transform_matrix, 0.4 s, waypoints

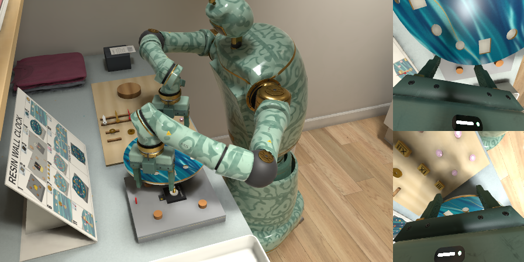R 440 133 93, -3 -1 -100, -91 42 2, 81. L 551 364 96, -1 3 -100, -90 44 2, 80. Base. Camera 668 1080 820, -25 -76 -60, -95 31 1
right matrix: -0.424 -0.905 -0.027 0.440 -0.906 0.424 -0.007 0.133 0.017 0.022 -1.000 0.093; gripper: 0.081
left matrix: -0.440 -0.898 -0.007 0.551 -0.898 0.440 0.025 0.364 -0.020 0.017 -1.000 0.096; gripper: 0.080
base: 0.000 0.000 0.000

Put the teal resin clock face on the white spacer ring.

right matrix: -0.412 -0.911 -0.014 0.442 -0.911 0.411 0.009 0.138 -0.002 0.017 -1.000 0.095; gripper: 0.080
left matrix: -0.428 -0.904 -0.015 0.550 -0.904 0.428 0.007 0.357 0.000 0.017 -1.000 0.096; gripper: 0.079
base: 0.000 0.018 0.000
